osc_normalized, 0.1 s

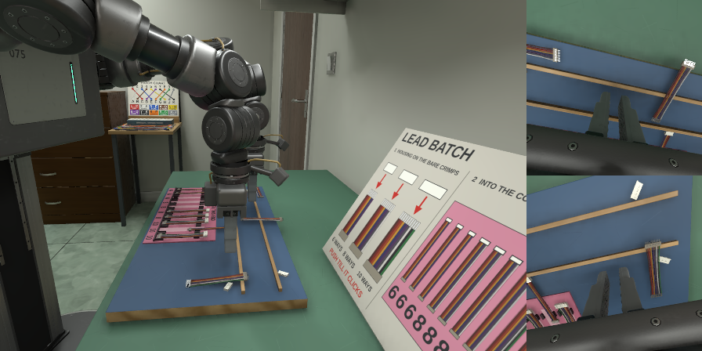R 606 -146 62, -2 0 -100, 31 -95 0, 15. L 590 114 59, 0 0 -100, 31 -95 0, 13. Camera 750 -638 339, -16 95 -28, 98 18 2

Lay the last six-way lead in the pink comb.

[0.022, -0.069, -0.001, 0.003, -0.010, -0.001, 0.73, -0.062, -0.147, 0.000, 0.000, 0.000, 0.000, 0.76]
